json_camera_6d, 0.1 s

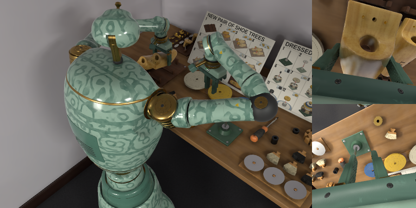R 219 -64 1269, 6 71 70, -57 -55 61, 30. L 34 -236 1680, 6 71 70, -71 -47 53, 89. Base. Camera 1982, -6 -71 -71
{"right": {"position": [0.219, -0.064, 1.269], "rotation": [-0.816, 0.440, -0.374, -0.574, -0.551, 0.606], "gripper": 0.030}, "left": {"position": [0.034, -0.236, 1.680], "rotation": [-0.704, 0.531, -0.472, -0.708, -0.467, 0.530], "gripper": 0.089}, "base": [0.000, 0.000, 0.000]}

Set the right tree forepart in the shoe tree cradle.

{"right": {"position": [0.219, -0.064, 1.269], "rotation": [-0.816, 0.440, -0.374, -0.574, -0.551, 0.605], "gripper": 0.030}, "left": {"position": [0.036, -0.216, 1.698], "rotation": [-0.704, 0.532, -0.471, -0.707, -0.464, 0.533], "gripper": 0.079}, "base": [0.000, 0.000, 0.000]}
